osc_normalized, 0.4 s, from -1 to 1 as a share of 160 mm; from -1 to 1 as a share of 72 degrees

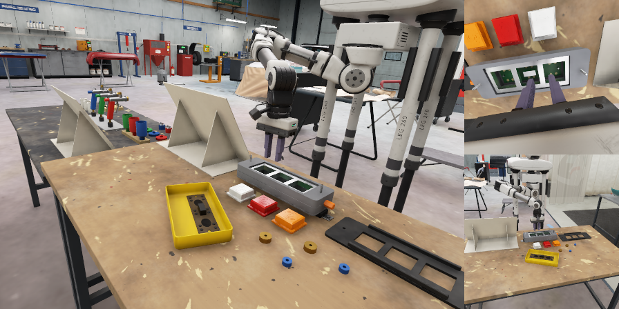R 610 -28 117, 1 0 -100, 9 -100 0, 28. Base. Camera 1222 463 407, -63 -69 -36, -75 65 6

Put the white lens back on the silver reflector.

[0.261, -0.047, 0.046, 0.000, -0.002, 0.504, -0.20, 0.000, 0.000, 0.000]
